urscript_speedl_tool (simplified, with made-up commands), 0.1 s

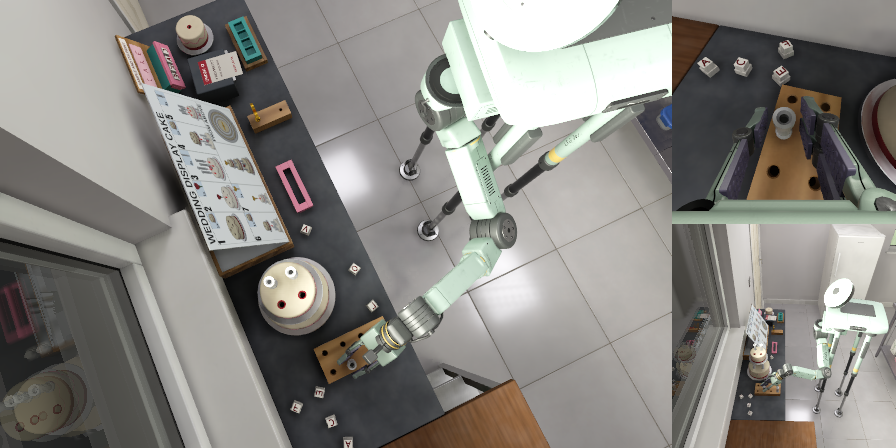R 36 1207 -95, -57 68 -46, -63 0 78, 37. Base. Camera 1287, 0 98 21, 100 0 0

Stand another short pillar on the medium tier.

speedl(in_tool([-0.004, 0.000, 0.001, 0.00, 0.00, 0.00]), a=5)
rq_move(229)
set_base([0.000, 0.000, 0.00])
